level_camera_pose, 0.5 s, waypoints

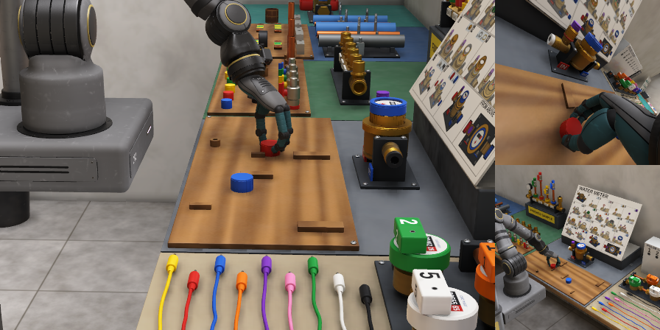R 42 417 1326, -1 100 0, 62 1 -79, 26, tips 13 19 104, 20 57 105, 5 58 105. Base. Camera 1264, 0 32 95, 100 0 0
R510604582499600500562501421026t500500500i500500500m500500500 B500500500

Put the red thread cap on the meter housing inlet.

R516598584484598485573501432011t501518495i499491498m500492497
